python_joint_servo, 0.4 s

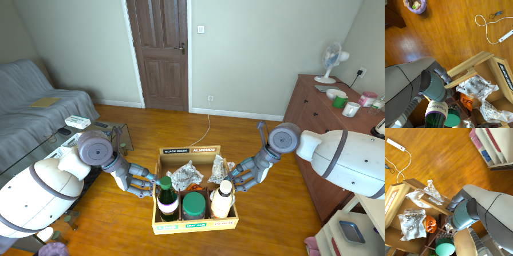R joints 79 51 -80 111 93 -71 132, 574 -65 1003, -21 85 -48, 9 -47 -88, 4, tips 20 52 151, 29 75 154, 5 78 154. L joints 25 49 -14 126 72 -94 145, 519 197 1007, 19 -86 -47, 11 -46 88, 6, tips 22 -49 152, 31 -74 153, 5 -76 153. Torso joints 546. Base. Head 8 36. Camera 147 12 1541, 80 11 -59, 14 -99 0
right.servo_j([1.382, 0.894, -1.391, 1.933, 1.620, -1.247, 2.310])
right.gripper.move(0.004)
right.move_thumb(0.020, 0.052, 0.151)
right.move_index(0.029, 0.075, 0.154)
right.move_middle(0.005, 0.078, 0.154)
left.servo_j([0.429, 0.848, -0.245, 2.204, 1.258, -1.642, 2.536])
left.gripper.move(0.006)
left.move_thumb(0.022, -0.049, 0.152)
left.move_index(0.031, -0.074, 0.153)
left.move_middle(0.005, -0.076, 0.153)
torso.move(0.546)
base.move(0.000, 0.000, 0.000)
head.move(0.141, 0.627)

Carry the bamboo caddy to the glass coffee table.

right.servo_j([1.383, 0.904, -1.386, 1.931, 1.635, -1.250, 2.304])
right.gripper.move(0.000)
right.move_thumb(0.027, 0.078, 0.139)
right.move_index(0.029, 0.054, 0.145)
right.move_middle(0.005, 0.065, 0.149)
left.servo_j([0.422, 0.854, -0.233, 2.209, 1.267, -1.641, 2.540])
left.gripper.move(0.000)
left.move_thumb(0.027, -0.073, 0.143)
left.move_index(0.030, -0.054, 0.145)
left.move_middle(0.005, -0.064, 0.148)
torso.move(0.547)
base.move(0.002, 0.001, 0.023)
